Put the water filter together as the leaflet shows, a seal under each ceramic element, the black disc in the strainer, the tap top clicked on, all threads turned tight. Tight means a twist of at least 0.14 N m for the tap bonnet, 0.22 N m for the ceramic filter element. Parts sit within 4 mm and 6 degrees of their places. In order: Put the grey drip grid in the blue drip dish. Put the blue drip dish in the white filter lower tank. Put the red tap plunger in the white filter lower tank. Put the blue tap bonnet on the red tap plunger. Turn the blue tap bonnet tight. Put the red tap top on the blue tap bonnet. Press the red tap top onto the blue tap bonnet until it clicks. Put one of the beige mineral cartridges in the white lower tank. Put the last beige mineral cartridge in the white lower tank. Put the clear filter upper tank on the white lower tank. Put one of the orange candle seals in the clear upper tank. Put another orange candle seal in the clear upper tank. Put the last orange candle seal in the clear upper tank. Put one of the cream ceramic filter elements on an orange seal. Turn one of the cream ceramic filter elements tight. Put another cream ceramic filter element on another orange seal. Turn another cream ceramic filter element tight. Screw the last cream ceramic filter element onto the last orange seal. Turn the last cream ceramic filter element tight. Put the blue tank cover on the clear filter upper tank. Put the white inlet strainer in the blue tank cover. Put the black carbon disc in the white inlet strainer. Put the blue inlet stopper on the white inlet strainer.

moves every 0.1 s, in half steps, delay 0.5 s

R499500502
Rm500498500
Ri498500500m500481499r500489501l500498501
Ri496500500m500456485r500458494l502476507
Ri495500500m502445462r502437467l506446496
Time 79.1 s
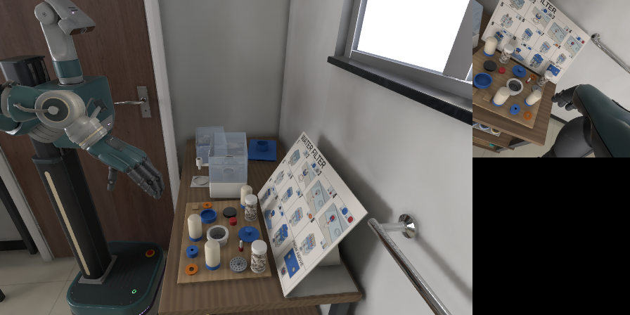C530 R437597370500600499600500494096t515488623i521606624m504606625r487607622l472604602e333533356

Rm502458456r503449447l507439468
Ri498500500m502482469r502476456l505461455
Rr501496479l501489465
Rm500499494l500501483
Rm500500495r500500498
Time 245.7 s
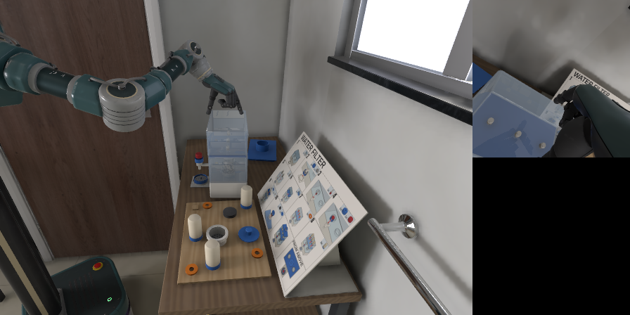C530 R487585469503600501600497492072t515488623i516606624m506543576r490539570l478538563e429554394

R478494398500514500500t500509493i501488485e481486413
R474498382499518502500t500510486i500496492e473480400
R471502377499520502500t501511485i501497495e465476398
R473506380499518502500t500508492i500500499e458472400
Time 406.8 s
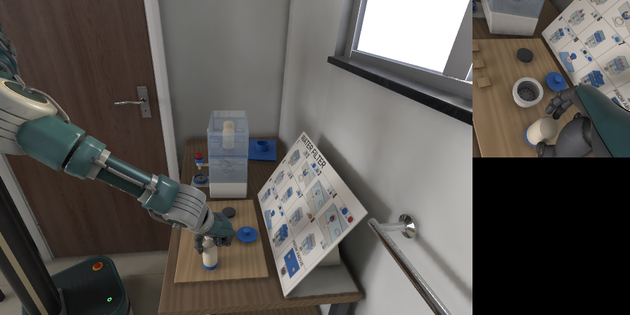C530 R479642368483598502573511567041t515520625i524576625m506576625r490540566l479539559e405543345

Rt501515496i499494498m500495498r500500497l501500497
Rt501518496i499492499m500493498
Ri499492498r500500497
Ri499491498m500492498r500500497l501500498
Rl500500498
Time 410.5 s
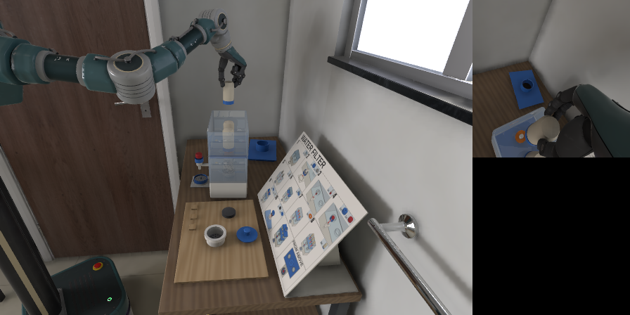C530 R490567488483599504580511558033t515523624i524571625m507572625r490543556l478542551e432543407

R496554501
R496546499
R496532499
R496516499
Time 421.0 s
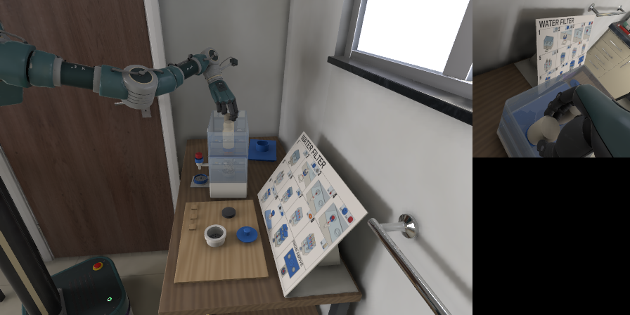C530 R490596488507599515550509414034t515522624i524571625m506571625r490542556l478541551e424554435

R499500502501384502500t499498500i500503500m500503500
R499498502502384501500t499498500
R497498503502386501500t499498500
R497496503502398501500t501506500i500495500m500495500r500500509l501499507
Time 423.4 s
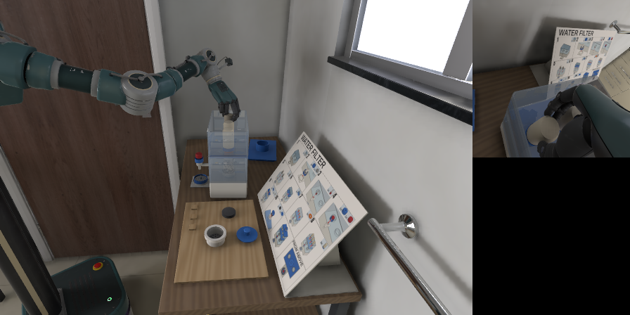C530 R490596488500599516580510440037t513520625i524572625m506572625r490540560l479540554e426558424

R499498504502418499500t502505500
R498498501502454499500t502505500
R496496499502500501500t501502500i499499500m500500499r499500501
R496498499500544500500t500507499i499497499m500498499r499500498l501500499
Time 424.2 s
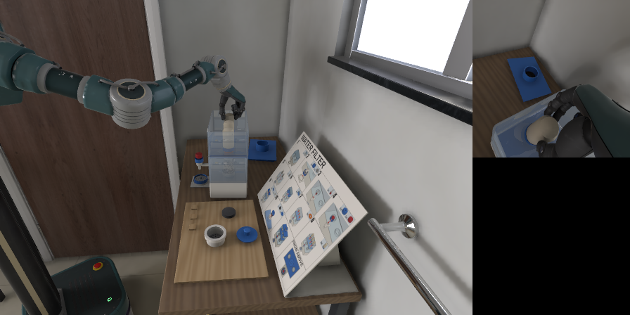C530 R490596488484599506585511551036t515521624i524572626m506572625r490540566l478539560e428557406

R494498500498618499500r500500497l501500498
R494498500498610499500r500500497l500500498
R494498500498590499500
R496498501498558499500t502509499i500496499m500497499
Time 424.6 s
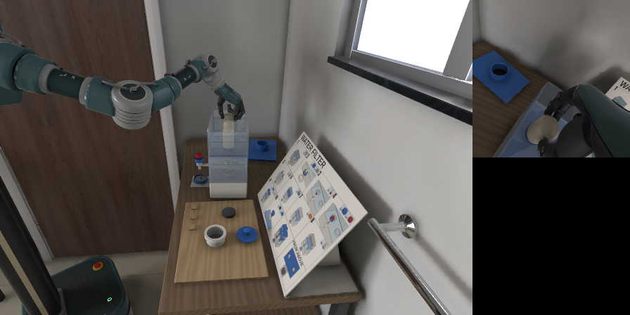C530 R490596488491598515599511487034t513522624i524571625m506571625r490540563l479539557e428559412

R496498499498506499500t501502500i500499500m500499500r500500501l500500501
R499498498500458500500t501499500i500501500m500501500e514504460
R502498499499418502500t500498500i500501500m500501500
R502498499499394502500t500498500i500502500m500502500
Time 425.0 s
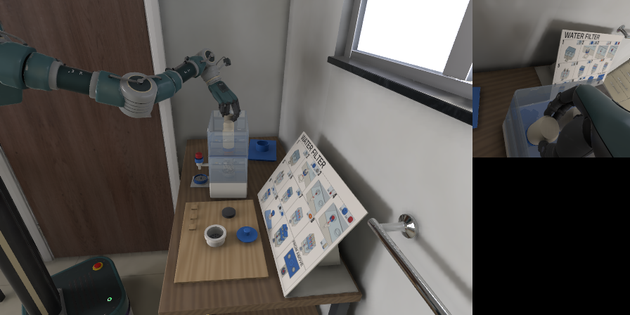C530 R490596488505599516562510422034t513522624i524570626m506571625r490540560l479539554e425557431

R500500500500382500500t499498500i500503500m500503500
R498498501500382500500t499498500i500503500m500503500e509498417
R497498503500386500500
R499496504502394501500t502506500i500495500m500496500r500501506l500500505
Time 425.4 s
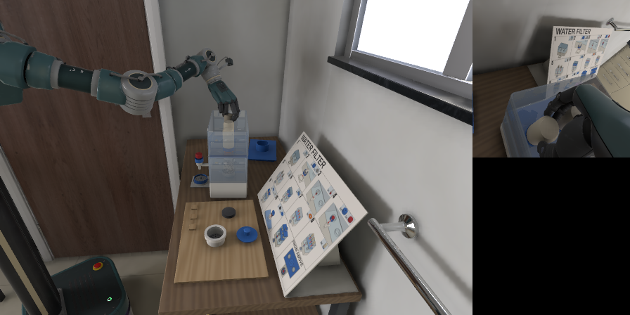C530 R490596488499599516583510445038t514519625i524572626m506572625r490539561l479539555e426557425

R499496504502414501500t502507500
R499496502502442499500i500498500m500495500
R498496501502488499500t501503499i499497499m500500499r500500501l500500501
R496498499502534501500t501509498i499495498m500499499r500500497l501500498
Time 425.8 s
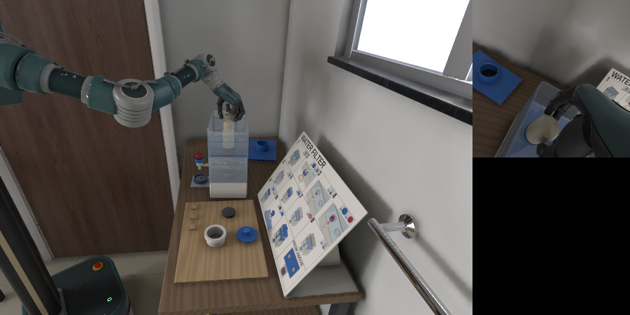C530 R490597488488599510598511515043t513517625i524575626m506575625r490539561l479539555e428558408

R494498498500574500500t501513497i499493498m500497498
R494498498500598500500m500496499r500500497l501500497
R494498500500610500500t502512498i499492499m500495499r500500497l501500497e497500553
R496498501500616500500
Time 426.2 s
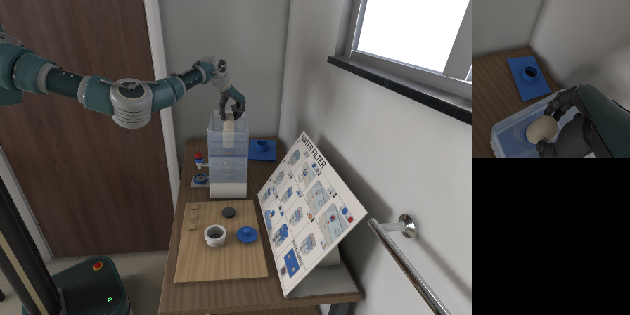C530 R490596488484599505585511552036t515521625i524572626m506571625r490540566l478539560e428557406

R496496501498618499500r500500497l500500498
R494496500498614499500t503513497r500500497l500500498
R496498501498596499500
R496496499498566499500t503510498i499495499m500497499
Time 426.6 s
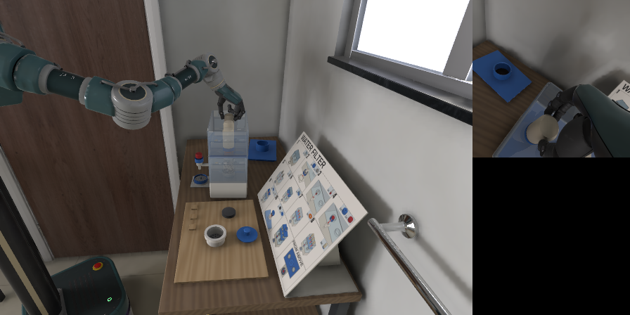C530 R490597488492598515598511481034t513522624i524571625m506571625r491540562l479539556e428559411

R496496499498516499500t502503500i500498500m500499500r500500501
R501496498498468499500t501499500i500501500m500501500l500500501e508502471
R503496497500424500500t500498500i500501500m500501500
R502498499500396500500t500499500i500502500m500502500
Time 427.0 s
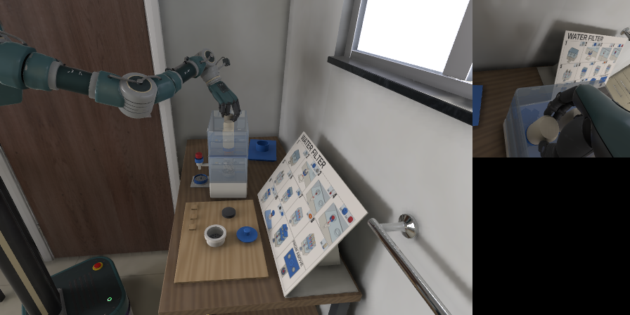C530 R489596488504598517564510424034t512522624i524571626m506570625r491540559l479539554e425557430

R499500498500384500500t499499500i500503500m500503500e515506404
R498498499500382500500t499498500i500503500
R499498502500384500500
R499498504500390500500t503504500i500496500m500498501r499500506l500500505
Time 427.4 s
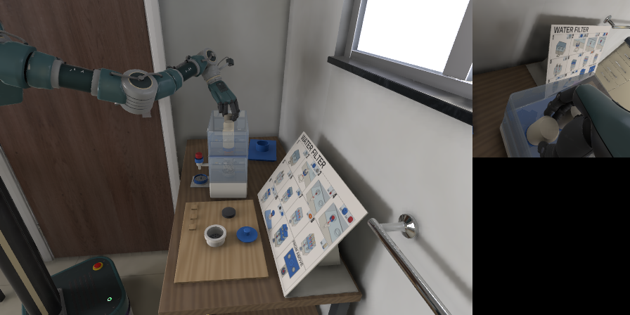C530 R490596488500599517581510442038t513519624i524572626m506572625r491540560l479539554e426557426

R499498504502410501500t503507500i500495500m500496501
R499498502502432501500m500495500
R498498501502462499500t501502499i499497499m500500499
R496498501502486499500t500507499i499495499m500499499r500501498l500500499
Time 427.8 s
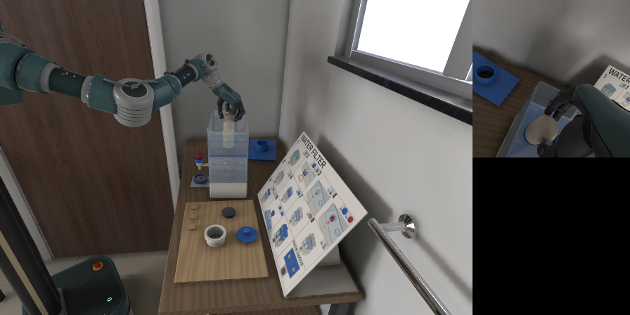C530 R490597488487599510597511520042t512517624i524575626m506574625r491540560l479539555e428558409

Rt500512497i499493498m500497498r500500497l501500497
Rm500495499
Rt500512497i499491498m500494498r500500497l501501497
R496496501t500512498m500495499r500500497
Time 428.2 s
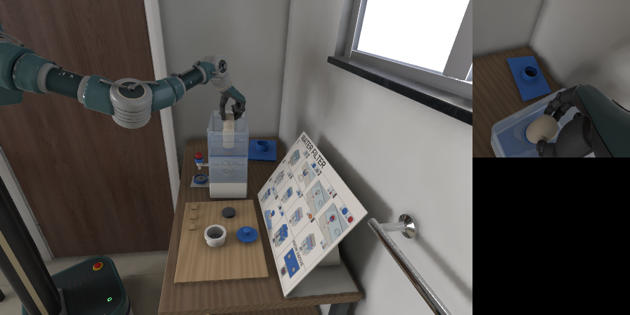C530 R490597488484599504581511557036t515521625i524572626m506571625r490540566l478539559e428557406

R496496501500508500500t500510498i499492499m500496499l500500498
R496496501498528499500t500508499i500493499m500497500r500500497l500500498
R494496498498554499500l500500498e501498504
R494496498500582500500m500497499r500501497l500501498
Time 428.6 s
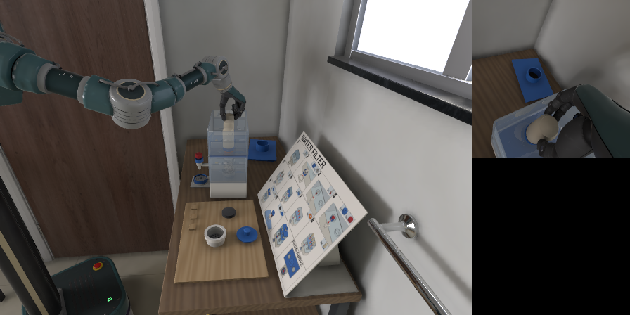C530 R490597488484599505581510558034t515522624i524572625m506571625r490540563l479540556e428557406

R494496498500600500500t502510498m500496498l500501498
R494496498500612500500t503511498m500495498r500501498
R494496500500616500500t503513497i499492498r500501499l500501498
R494496500498618499500r500501499e489488601
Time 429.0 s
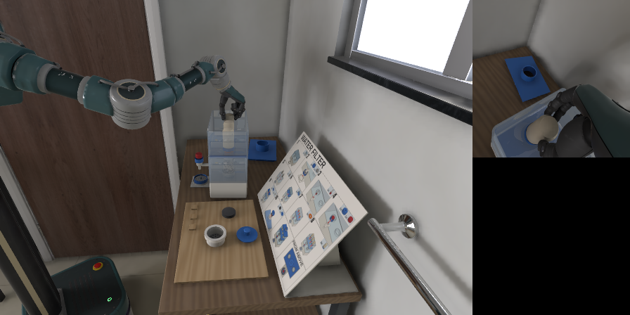C530 R490597488486599509594511533034t513522624i524571626m506571625r490540559l478540553e428557406

R496496501498610499500r500501499
R496496501498588499500i498493499r500501499
R496496499498552499500t503508499i499496499m500497499
R499496498498502499500t501501500i500499500m500499500r500500501
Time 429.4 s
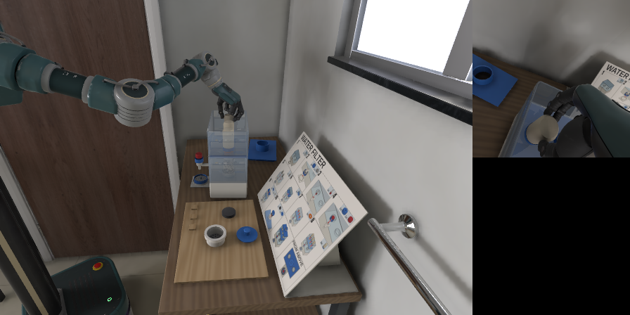C530 R489596488497598517589511455034t513522624i525571626m506571625r490541557l478541551e427559417

R501496498500452500500t501499500i501501500m500501500r500499501
R501496498500412500500t500499500i501502500m500502500e518512418
R501498498500392500500t500499500i500502500m500503500
R500500500499384502500t500498500i500503500m500503500
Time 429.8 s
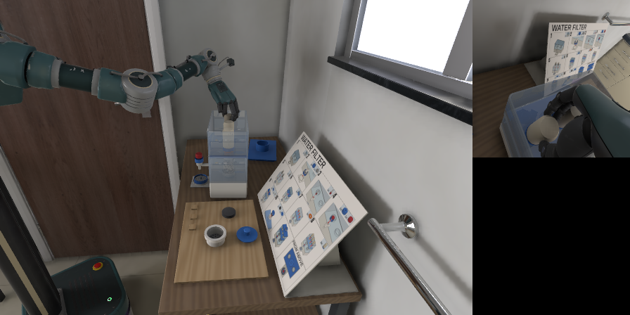C530 R489596488506599515555509417034t512522624i524571626m506571625r490542556l478542551e424556434

R499498502499382502500
R499498504502384501500e507492440
R499498502502394501500t502505500i499495500m500497500r500499509l501497509
R499496502502416499500t502506500m500496500
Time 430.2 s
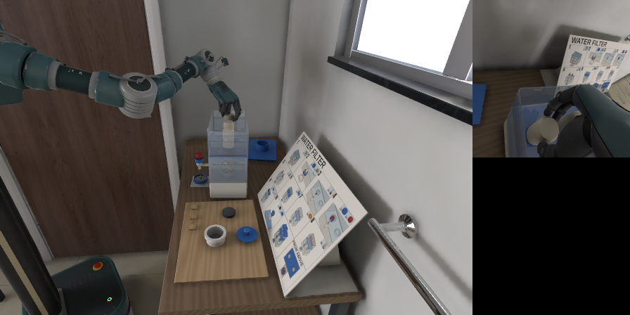C530 R490596488497599516589509456039t513519624i525573626m506573625r490541557l478542551e427558419

R498496501502448499500i499498499m500496500
R496496501502494499500t501502500i499497499m500501500
R496498501502538501500t500506499i499495499m500499500r500500499l500501499
R494498498500576500500t501511498i499492499m500496499r500500497l501500497
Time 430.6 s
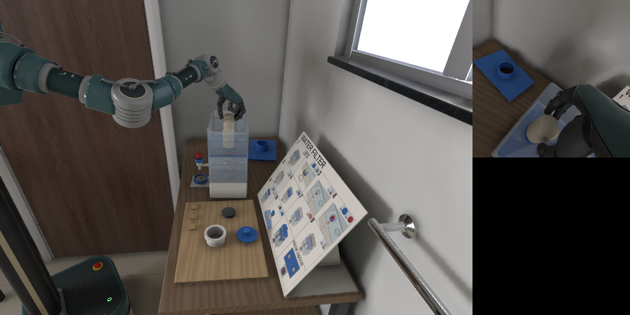C530 R490597488485599507593512535040t513519624i525574626m506574625r490541559l478541552e429557407

R494498498500600500500t502512498l501500497
R494498498500612500500t502513498i499491499m500495499r500500497l501500497e496502555
R494498498500616500500t503513497r500500497
R496498501498618499500l500500498
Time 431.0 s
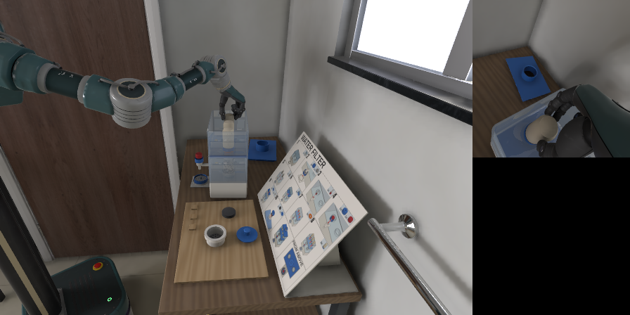C530 R490596488485599507589511543036t514522624i524572625m506572625r490540566l479539559e429557406

R496498501498612499500r500500497l500500498
R494498500498592499500
R496498499498562499500t503510498i500495499m500498499
R498498499498512499500t501503500i500499500m500499500r500500501l500500501e499488516
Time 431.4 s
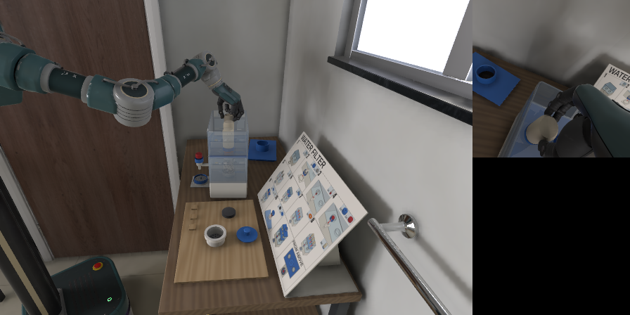C530 R490596488496598517591511459034t513522624i524571626m506570625r490540561l479539555e428558415

R501498498498462499500t500499500i500501500m500501500
R502498499499420502500t501498500i500501500m500501500
R501500498499394502500t500499500i500502500m500502500
R500498500499384502500t500498500i500503500m500503500e511504403
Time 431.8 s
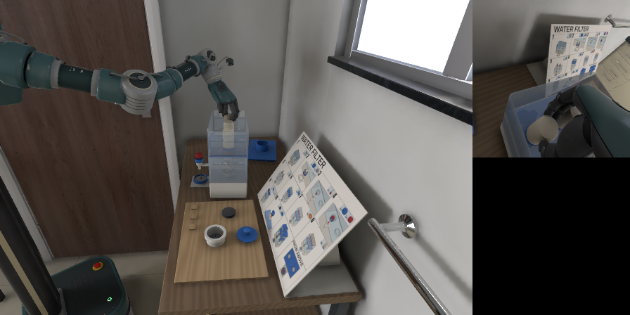C530 R489596488506599516556510418034t512522624i524570626m506570625r491540559l479539554e424556433

R498498499500382500500t499497500i500504500m500503500
R498498501502384501500t500498500
R499500502502390501500t503505500i500495499m500497500r499500506l500500505
R501496502502412499500t503507500m500495500
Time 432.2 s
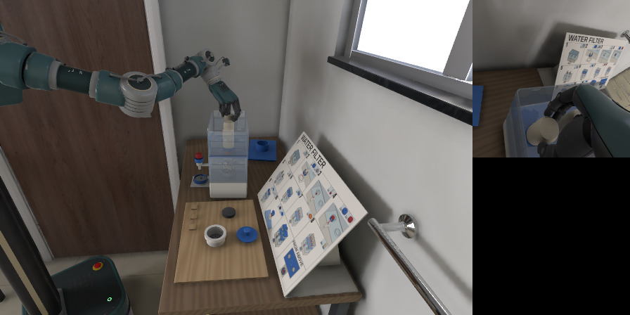C530 R490596488498599516587510452038t513519624i524572626m506572625r491540560l479539555e427558420

R499496502502440499500t502506500
R496496501502484499500t501502500i500498500m501500500
R494498500500528500500t500506499i499496499m500499499r500500498l500500499
R492498498500568500500t501511498i499494499m500496499r500500497l501500497e501500511
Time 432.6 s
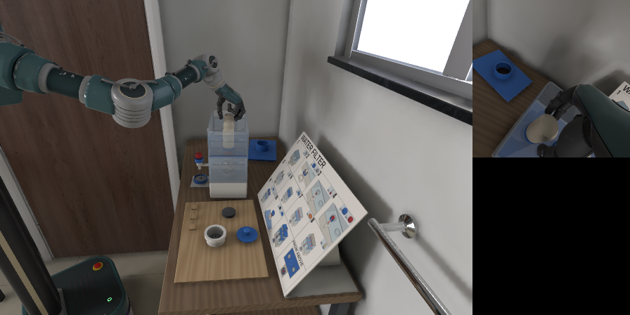C530 R490597488485599508594511532042t513518624i524575626m506574625r490540562l479539556e428557407

R494498498500594500500t502512497i499493498m500495498e500500527
R494498498500610500500t502512497i499491498m500493498r500500497l501501497
R494498498498616499500r500500497
R496496501498618499500i499492499l501500498
